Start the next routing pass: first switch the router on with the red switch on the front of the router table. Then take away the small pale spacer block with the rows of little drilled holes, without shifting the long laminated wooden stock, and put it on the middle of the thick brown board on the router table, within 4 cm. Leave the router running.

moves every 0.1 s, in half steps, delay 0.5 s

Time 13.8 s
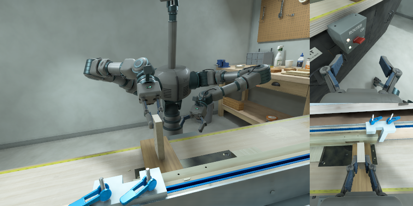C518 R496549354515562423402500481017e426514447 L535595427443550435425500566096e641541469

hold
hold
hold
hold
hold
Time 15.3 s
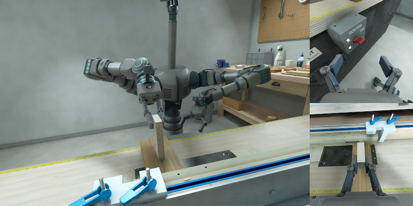C518 R496549354515562423402500481017e426515447 L535595427443550435425500566096e641541469

hold
hold
hold
hold
hold
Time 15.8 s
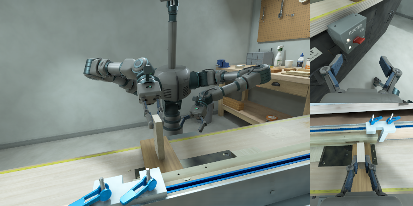C518 R496549354515562423402500481017e426515447 L535595427443550435425500566096e641541469

hold
hold
hold
hold
hold
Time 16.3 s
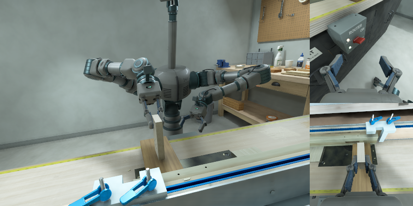C518 R496549354515562423402500481017e426515447 L535595427443550435425500566096e641541469

hold
hold
hold
hold
hold
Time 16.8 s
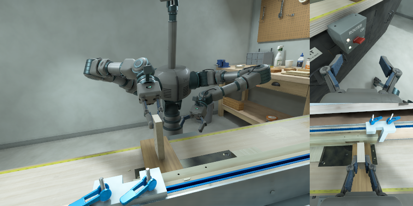C518 R496549354515562423402500481017e426515447 L535595427443550435425500566096e641541469

R501506503
R501514503
R501512503
R501504503500500500530
hold
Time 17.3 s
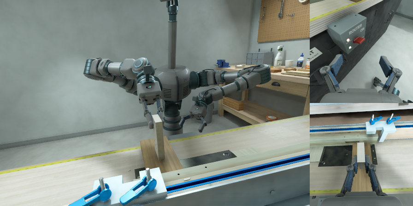C518 R496549354515562423402500481017e426515447 L535595427443550435425500566096e641541469

R501498503
hold
hold
hold
R500494504500500500506
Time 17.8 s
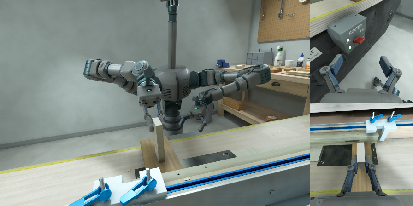C518 R496552354515561423402500481019e426516447 L535595427443550435425500566096e641541469

R497484519
R495470538500500500516
R493454555
R490448564500500500526e480480530
R489444568e477490529
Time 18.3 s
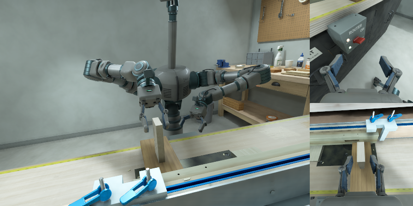C518 R496552354515562423402500481048e426516447 L535595427443550435425500566096e641541469

R490446566501500503521e476502522
R492458552
R496470536500500500500
R499484520
hold
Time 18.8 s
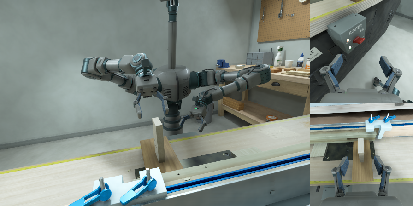C518 R494544365515561423402501481075e420513453 L535595427443550435425500566096e641541469

hold
hold
hold
hold
R501496503
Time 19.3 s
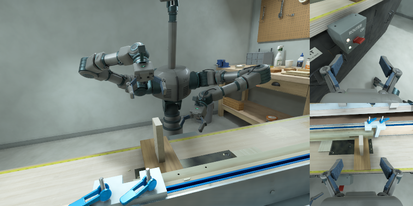C518 R492535376515561422402500481096e415512458 L535595427443550435425500566096e641541469

hold
hold
hold
hold
hold
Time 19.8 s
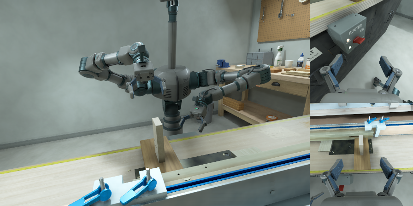C518 R492535376515562423402500481096e415512458 L535595427443550435425500566096e641541469

hold
hold
hold
hold
hold
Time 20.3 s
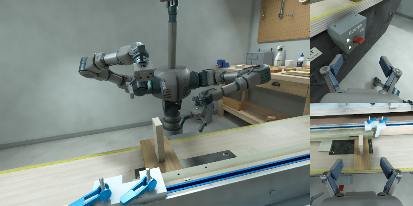C518 R492535376515562423402500481096e415512458 L535595427443550435425500566096e641541469

hold
hold
hold
hold
hold
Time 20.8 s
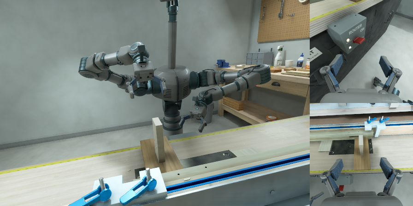C518 R492535376515562423402500481096e415512458 L535595427443550435425500566096e641541469

hold
hold
hold
hold
hold
